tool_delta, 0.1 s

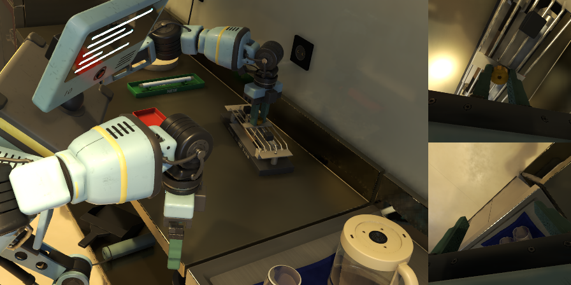R 3 670 741, 0 100 0, -1 0 100, 110. L 220 794 1432, 0 100 0, 80 0 60, 25. Base. Camera 881, 6 53 85, 99 -11 0

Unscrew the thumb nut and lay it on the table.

R500500500 L499500500500500496493 B500500500
